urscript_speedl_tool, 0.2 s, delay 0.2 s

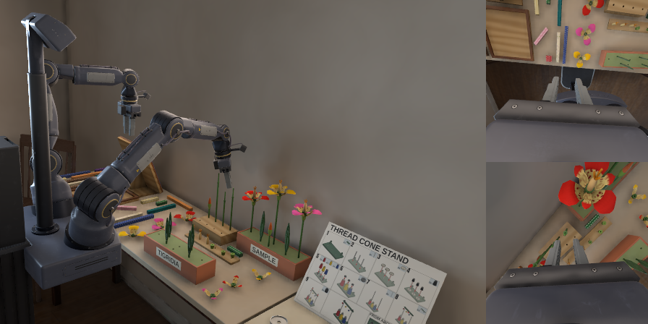R -5 665 1776, 25 97 1, 3 0 -100, 24. L -439 490 1840, 0 100 0, 69 0 -72, 32. Base. Camera 925, 2 30 95, 100 -8 0

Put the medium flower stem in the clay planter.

speedl(in_tool([0.003, 0.001, 0.002, 0.01, -0.01, -0.03]), a=5) # right
rq_move(198) # right
speedl(in_tool([0.000, 0.000, 0.000, 0.00, 0.00, 0.00]), a=5) # left
rq_move(181) # left
set_base([0.000, 0.000, 0.00])
